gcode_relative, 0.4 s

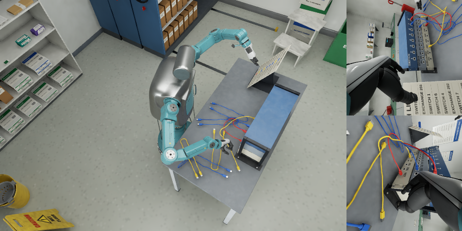R 498 -301 918, 53 -26 -81, 43 90 0, 13, tips 15 27 124, 15 67 126, 6 44 74. L 538 326 1181, 50 27 -82, -48 88 0, 46, tips 15 -5 124, 15 -88 126, 6 -44 74. Base. Camera 455 -1017 2526, -22 47 -85, 95 30 -9

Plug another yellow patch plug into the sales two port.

T1 G91 G1 X4.4 Y-17.1 Z-21.2 A-1.6 B-3.8 C-15.4 S13.9
T2 G91 G1 X0.0 Y0.0 Z0.0 A0.0 B0.0 C0.0 S45.6
